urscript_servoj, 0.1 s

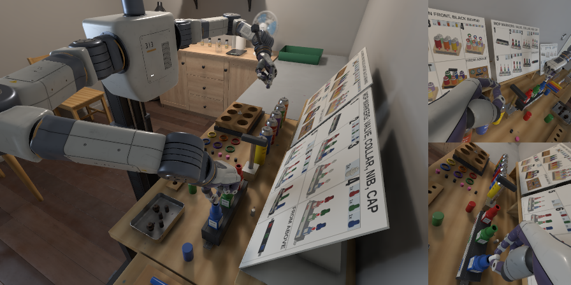R joints 93 68 -103 93 122 -58 -62, 522 -316 168, 0 -2 -100, 26 97 -2, 1, tips 15 35 125, 16 57 126, 7 45 65, -10 42 57, -22 41 52. L joints 91 76 -96 121 121 -33 23, 455 154 284, -26 -72 -64, -94 34 0, 0, tips 33 -78 95, 28 -110 121, 5 -40 64, -9 -38 59, -22 -37 55. Torso joints 781. Base. Camera 684 -635 601, -37 71 -60, 89 46 -1
servoj([1.6174, 1.1862, -1.7970, 1.6277, 2.1306, -1.0193, -1.0784]) # right
rq_move(252) # right
set_thumb([0.015, 0.035, 0.125]) # right
set_index([0.016, 0.057, 0.126]) # right
set_middle([0.007, 0.045, 0.065]) # right
set_ring([-0.010, 0.042, 0.057]) # right
set_little([-0.022, 0.041, 0.052]) # right
servoj([1.5933, 1.3267, -1.6722, 2.1106, 2.1202, -0.5748, 0.4047]) # left
rq_move(255) # left
set_thumb([0.033, -0.078, 0.095]) # left
set_index([0.028, -0.110, 0.121]) # left
set_middle([0.005, -0.040, 0.064]) # left
set_ring([-0.009, -0.038, 0.059]) # left
set_little([-0.022, -0.037, 0.055]) # left
set_torso([0.781])
set_base([0.000, 0.000, 0.0000])

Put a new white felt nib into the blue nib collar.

servoj([1.6030, 1.1797, -1.8014, 1.6263, 2.1201, -1.0032, -1.0778]) # right
rq_move(255) # right
set_thumb([0.017, 0.043, 0.122]) # right
set_index([0.017, 0.049, 0.123]) # right
set_middle([0.007, 0.045, 0.064]) # right
set_ring([-0.010, 0.041, 0.058]) # right
set_little([-0.021, 0.040, 0.053]) # right
set_index([0.028, -0.111, 0.121]) # left
set_middle([0.005, -0.041, 0.064]) # left
set_ring([-0.010, -0.038, 0.058]) # left
set_little([-0.022, -0.037, 0.054]) # left
set_base([0.000, 0.000, -0.0001])
